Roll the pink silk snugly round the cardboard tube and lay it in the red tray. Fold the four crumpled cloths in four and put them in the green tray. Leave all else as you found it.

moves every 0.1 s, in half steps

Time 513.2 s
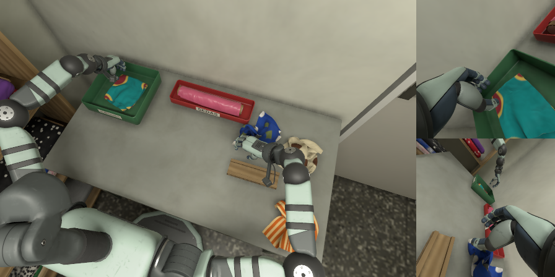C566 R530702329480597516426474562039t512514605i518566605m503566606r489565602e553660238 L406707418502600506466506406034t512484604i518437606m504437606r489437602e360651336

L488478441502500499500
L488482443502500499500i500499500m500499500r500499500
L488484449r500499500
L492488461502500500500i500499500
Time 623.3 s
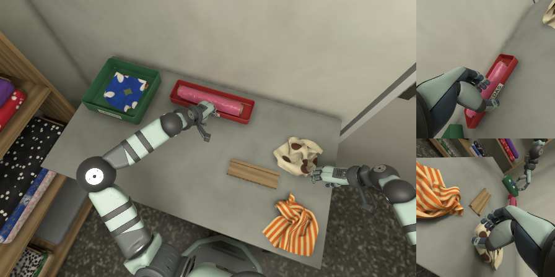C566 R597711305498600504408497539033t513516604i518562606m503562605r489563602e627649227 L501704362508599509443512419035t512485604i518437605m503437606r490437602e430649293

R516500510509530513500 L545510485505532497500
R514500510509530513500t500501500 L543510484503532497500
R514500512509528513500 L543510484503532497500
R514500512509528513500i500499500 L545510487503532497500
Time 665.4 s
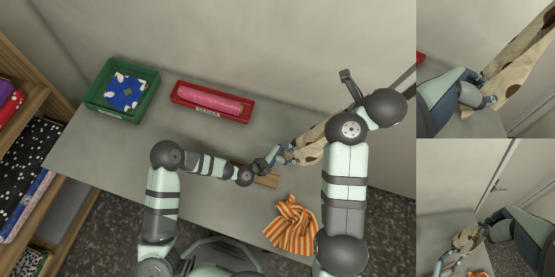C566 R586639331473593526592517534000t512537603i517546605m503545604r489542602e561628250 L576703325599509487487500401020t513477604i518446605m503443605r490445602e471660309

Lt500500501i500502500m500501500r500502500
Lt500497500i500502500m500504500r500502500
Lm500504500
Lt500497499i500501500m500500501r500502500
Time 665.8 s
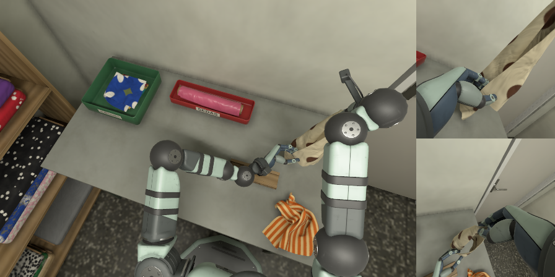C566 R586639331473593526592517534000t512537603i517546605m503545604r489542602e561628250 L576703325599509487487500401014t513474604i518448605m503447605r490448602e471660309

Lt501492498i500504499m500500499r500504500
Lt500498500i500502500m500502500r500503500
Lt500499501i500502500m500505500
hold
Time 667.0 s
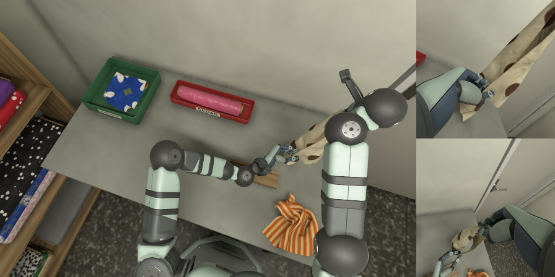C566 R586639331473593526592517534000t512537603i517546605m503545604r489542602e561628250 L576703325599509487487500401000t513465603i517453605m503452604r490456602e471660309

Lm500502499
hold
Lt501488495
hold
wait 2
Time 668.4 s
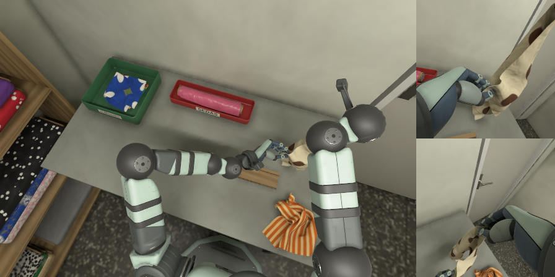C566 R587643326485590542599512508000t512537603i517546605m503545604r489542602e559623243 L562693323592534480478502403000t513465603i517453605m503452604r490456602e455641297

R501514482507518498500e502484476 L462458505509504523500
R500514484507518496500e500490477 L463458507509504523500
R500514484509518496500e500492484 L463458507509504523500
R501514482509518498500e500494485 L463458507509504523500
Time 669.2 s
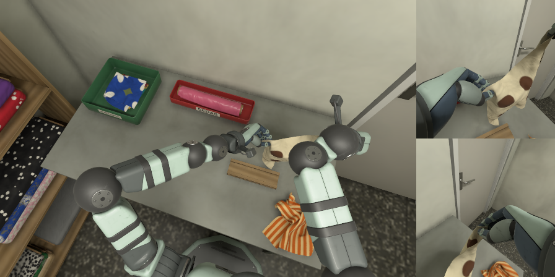C566 R587649320502585553598508482000t512537603i517546605m503545604r489542602e558619235 L545676327573565481471505405000t513465603i517453605m503452604r490456602e443626277

R500518484500514494500 L470454511511502528500e502480468
R503518482499514496500 L472454511511502528500e499488479
R500520484497514495500e478506505 L472454511512502526500e502490484
R500520484497514495500e474508504 L472456511510500525500e508490485
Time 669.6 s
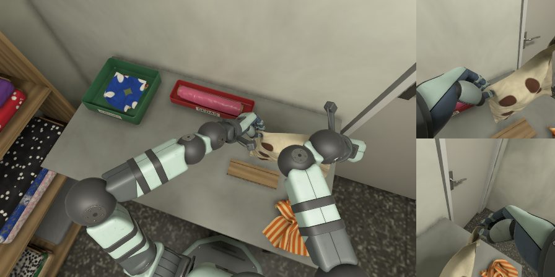C566 R587653317510585552596505473000t512537603i517546605m503545604r489542602e555619235 L538667330560579486469507405000t513465603i517453605m503452604r490456602e443622271

R500516484499512496500 L473458508511500523500e511492488
R502514484499512496500 L478462507509502521500e513492491
R501510488499508496500 L486472505506502516500e514494495
R502508492499506498500 L491480502505500512500e511496499
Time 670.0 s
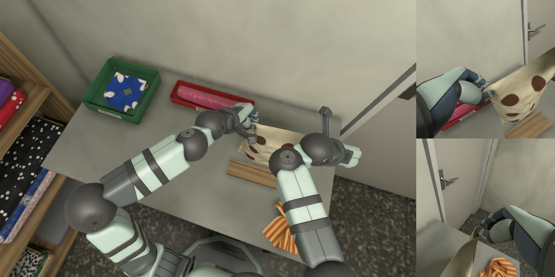C566 R587657314519585550593500464000t512537603i517546605m503545604r489542602e551621236 L532659332545589492466508406000t513465603i517453605m503452604r490456602e445620268

L496490501
L499496498
L501498496
hold
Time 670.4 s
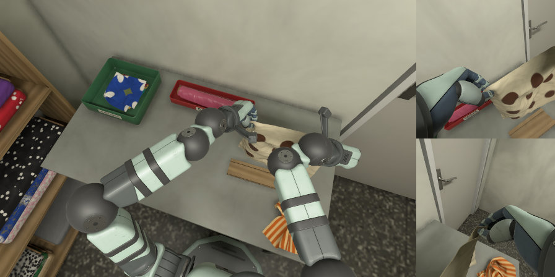C566 R588658314520585549593500462000t512537603i517546605m503545604r489542602e551621236 L531657333543590493466509406000t513465603i517453605m503452604r490456602e446620268

hold
R500500498
L502500499
R500500498
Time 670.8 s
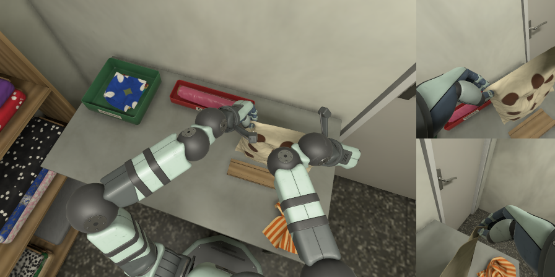C566 R587658314520585549593500462000t512537603i517546605m503545604r489542602e551621236 L531657333543590493466509406000t513465603i517453605m503452604r490456602e446620268

hold
hold
hold
hold
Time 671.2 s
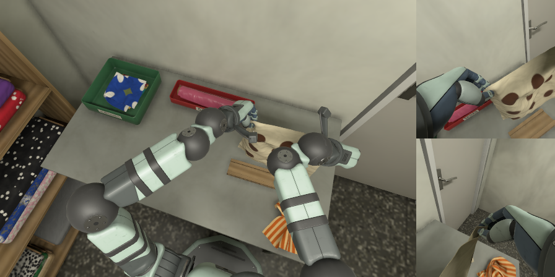C566 R587658314520585549593500462000t512537603i517546605m503545604r489542602e551621237 L531658333543590493466509406000t513465603i517453605m503452604r490456602e446620268

hold
hold
hold
hold
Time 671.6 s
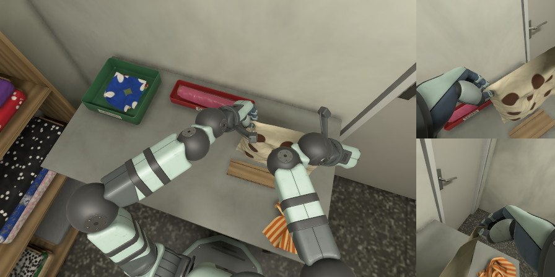C566 R587658314520585549593500462000t512537603i517546605m503545604r489542602e551621237 L531658333543590493466509406000t513465603i517453605m503452604r490456602e446620268

hold
hold
hold
hold
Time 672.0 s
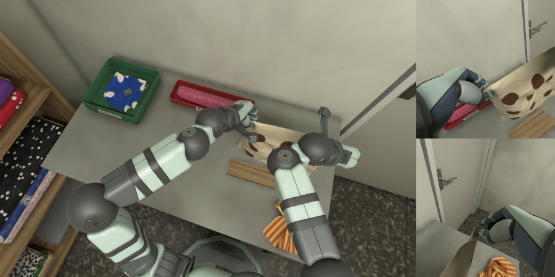C566 R587658314520585549593500462000t512537603i517546605m503545604r489542602e551621237 L531658333543590493466509406000t513465603i517453605m503452604r490456602e446620268

hold
hold
hold
hold
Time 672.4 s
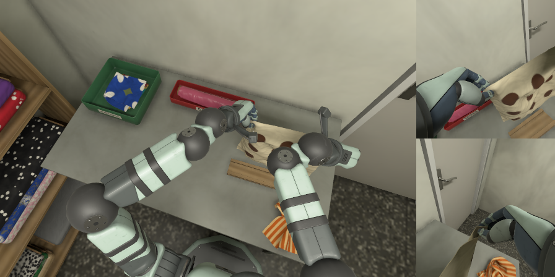C566 R587658314520585549593500462000t512537603i517546605m503545604r489542602e551621237 L531658333543590493466509406000t513465603i517453605m503452604r490456602e446620268

hold
hold
hold
hold
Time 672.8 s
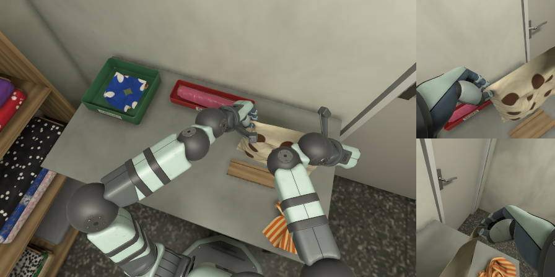C566 R587658314520585549593500462000t512537603i517546605m503545604r489542602e551621237 L531658333543590493466509406000t513465603i517453605m503452604r490456602e446620268

hold
hold
hold
hold
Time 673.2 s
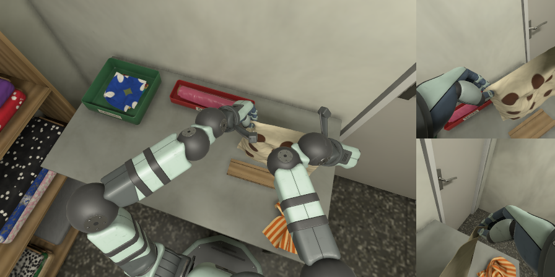C566 R587658314520585549593500462000t512537603i517546605m503545604r489542602e551621237 L531658333543590493466509406000t513465603i517453605m503452604r490456602e446620268

hold
B500501500
B500506500
B499513500
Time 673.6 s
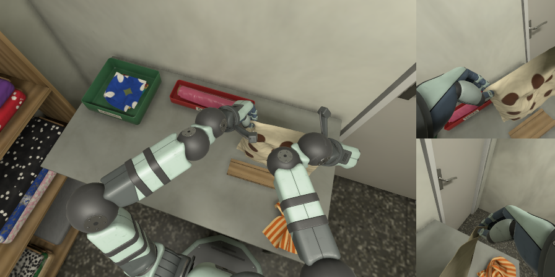C566 R587658314520585549593500462000t512537603i517546605m503545604r489542602e550621237 L531658333543590493466509406000t513465603i517453605m503452604r490456602e445620269

B499522500
L492500498500500500500 B499531501
B499539501
L494500500 B498545501
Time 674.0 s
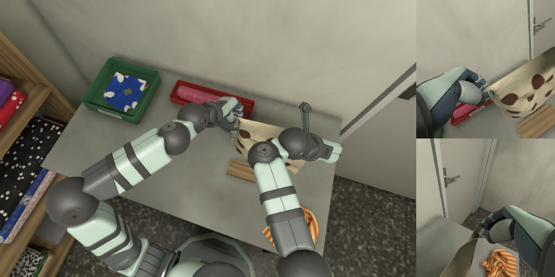C566 R575658318520585549593500463000t512537603i517546605m503545604r489542602e538621241 L518658337542590493466509406000t513465603i517453605m503452604r490456602e433620272

B498550501
B498556501
L499498498 B498559501
B497561501
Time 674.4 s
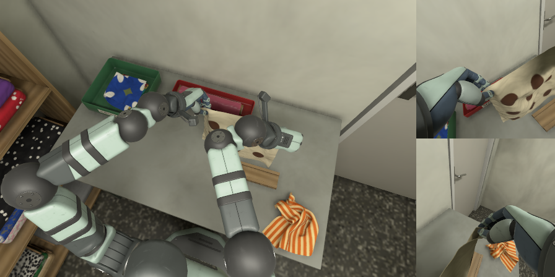C566 R554658325520585549593500463000t512537603i517546605m503545604r489542602e514621248 L498658343542590493466509406000t513465603i517453605m503452604r490456602e409620280

B497561501
B497561501
B498560501
B498557501
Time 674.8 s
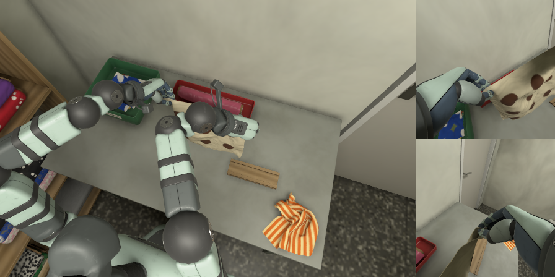C566 R524658334520585549593500463000t512537603i517546605m503545604r489542602e488621257 L467658353543590493467509406000t513465603i517453605m503452604r490456602e383620288

B498552501
B498547501
B498541500
B499534500
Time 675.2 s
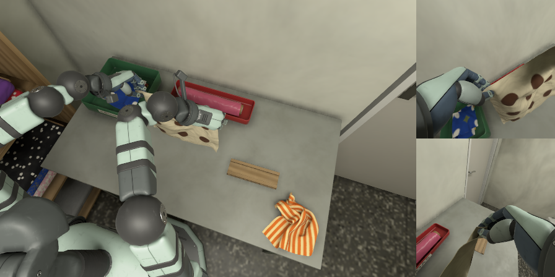C566 R503658341520585549593500463000t512537603i517546605m503545604r489542602e468621263 L447658359543590493467508406000t513465603i517453605m503452604r490456602e363620294

B499526501
B499517501
B500508500
hold
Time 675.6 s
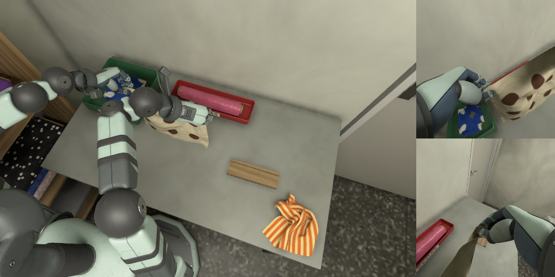C566 R495658344520585549593500463000t512537603i517546605m503545604r489542602e460621266 L438658362543590493467509406000t513465603i517453605m503452604r490456602e355620296

hold
hold
hold
hold
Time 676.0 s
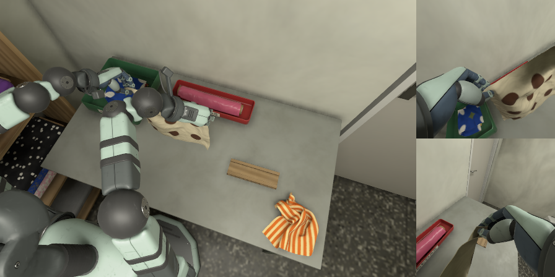C566 R496658344519585549593500463000t512537603i517546605m503545604r489542602e460621266 L439658362543590493467508406000t513465603i517453605m503452604r490456602e355620296

hold
hold
hold
hold
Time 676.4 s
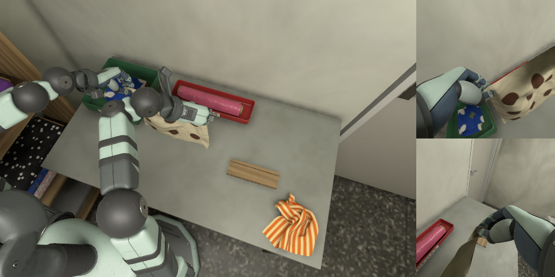C566 R496658344519585549593500463000t512537603i517546605m503545604r489542602e460621266 L439658362543590493467509406000t513465603i517453605m503452604r490456602e355620296

hold
hold
hold
L503498497
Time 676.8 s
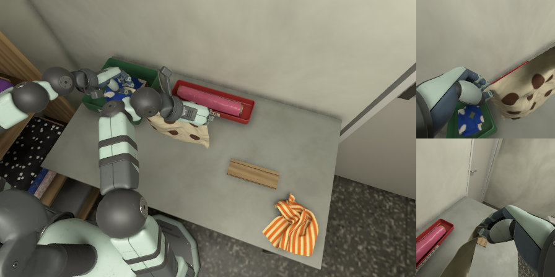C566 R495658344519585549593500463000t512537603i517546605m503545604r489542602e460621266 L439658362543590493467509406000t513465603i517453605m503452604r490456602e355620296

hold
hold
hold
hold
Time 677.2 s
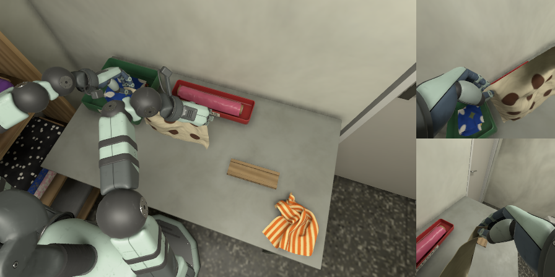C566 R495658344519585549593500463000t512537603i517546605m503545604r489542602e460621266 L439658362543590493467509406000t513465603i517453605m503452604r490456602e355620296

hold
R500502485498496501500 L497502487502500500500
R497506470491492502500e502484469 L494506476503500503500e486504497
R493508455487488503500e503480457 L489510462505500505500e478506496
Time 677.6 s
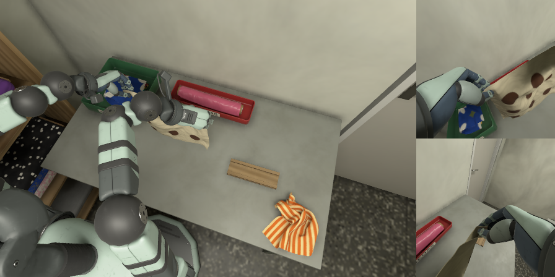C566 R495659341517587547594499466000t512537603i517546605m503545604r489542602e460619262 L438659360542591494467509406000t513465603i517453605m503452604r490456602e353620296

R491512446484484506500e520476455 L485514455507500506500e472508495
R490516444482482506500e544478464 L487514455509500506500i500509497e472510495
R491520446482482506500e556484475 L488518458507500506500e473512499
R495528455486486505500e552490482 L489528464503500503500e475516508
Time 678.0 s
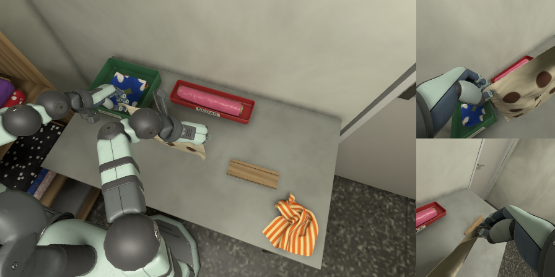C566 R492663328508593536598500480000t512537603i517546605m503545604r489542602e468615254 L435663350538593500466513407000t513465603i518453605m503452604r490456602e347622294

R496536466491492502500e540494488 L490536473503500503500r500501500e477520519
R498542483496496501500e523498498 L495542488m500503499e486522530
R504544501e506502508 L501544504e494522538
R509542521e491506518 L507542520e504526549
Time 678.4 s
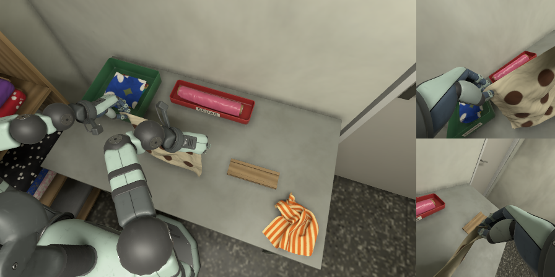C566 R492672326506594534599500483000t512537603i517546605m503545604r489542602e474614252 L434673349537593501466514407000t513465603i518453605m503452604r490457602e343627300

R514538535e488510530 L512538534e510530556
R518536542 L516534541e517524548
R518534544 L518532542
R518532542504500499500 L518532542
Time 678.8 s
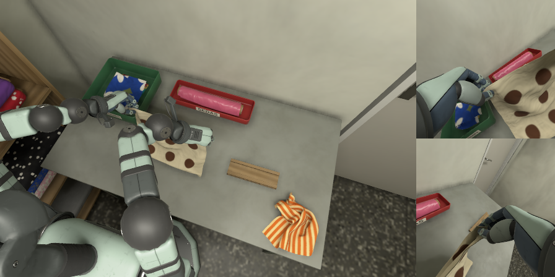C566 R496681336506594534599500483000t512537603i517546605m503545604r489542602e473617261 L437681358537593500466514407000t513465603i518453605m503452604r490457602e346632310

R519532540506500500500 L516532541
R518534542508498500500e522522543 L516532541502500499500
R518534544511496499500 L518534544
R518534542511498499500 L518534544504500499500
